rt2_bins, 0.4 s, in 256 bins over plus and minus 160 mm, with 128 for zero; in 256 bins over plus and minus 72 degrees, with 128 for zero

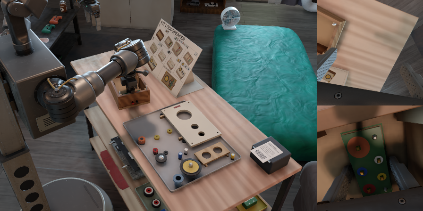R 517 52 824, 0 0 -100, -25 -97 0, 64. L 503 384 1103, 0 0 -100, 0 100 0, 110. Base. Camera -167 -1147 1892, 45 62 -64, 81 -58 1

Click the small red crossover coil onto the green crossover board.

0 128 128 148 128 128 128 168 128 128 128 128 128 128 0 128 128 128
